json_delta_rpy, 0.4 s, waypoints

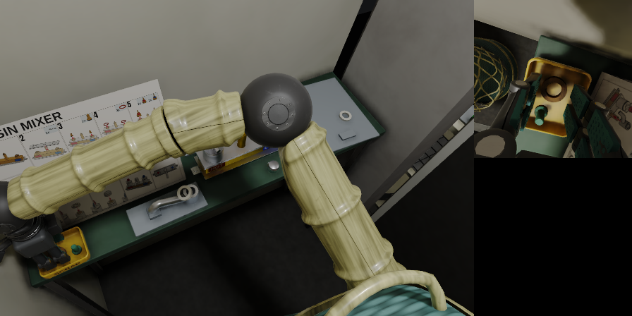R 478 420 43, 0 0 -100, 98 21 0, 43. Base. Camera 147 155 832, 50 -22 -84, -29 -95 8

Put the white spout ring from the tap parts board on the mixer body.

{"arm": {"position": {"x": 13.3, "y": -63.1, "z": 34.7}, "rotation": {"roll": 0.0, "pitch": 0.0, "yaw": -0.5}, "grip": 0.45}}
